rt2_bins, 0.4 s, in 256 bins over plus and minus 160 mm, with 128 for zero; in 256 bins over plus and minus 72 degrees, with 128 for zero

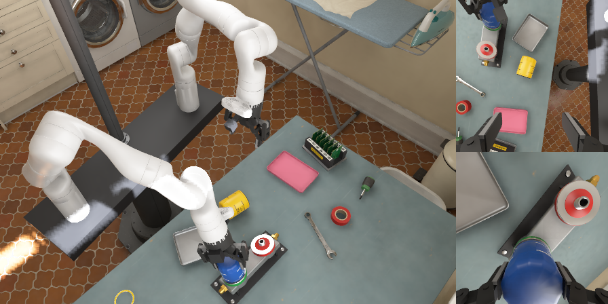R 687 -220 925, 34 -6 -94, 82 50 27, 67. L 540 77 1094, 1 -16 -99, -100 3 -1, 85. Camera 943 -514 1960, -38 47 -80, 81 58 -4

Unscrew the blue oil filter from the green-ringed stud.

0 127 128 128 110 137 183 83 128 128 128 128 128 128 0
